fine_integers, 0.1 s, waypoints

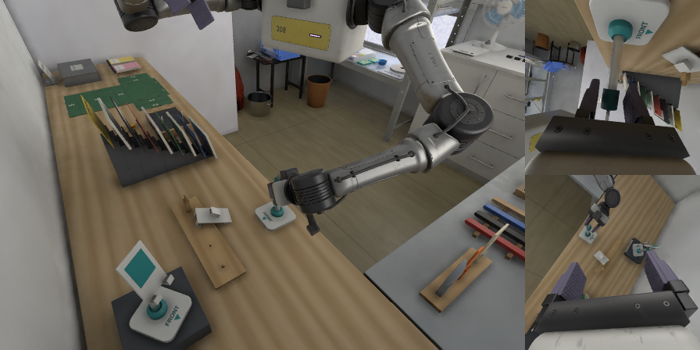R 497 -6 496, 12 67 -73, 84 32 44, 94. L 461 200 116, -39 -67 -63, 86 -50 0, 40. Camera 917 478 609, -61 -46 -65, -60 80 1
49747,-615,49587,-13648,-23432,-10031,9400,46141,19951,11575,21686,12474,-10350,3968

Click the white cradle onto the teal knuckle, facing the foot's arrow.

50381,-77,46264,-13670,-23407,-10041,9400,47723,22133,13223,21676,12458,-10358,3968
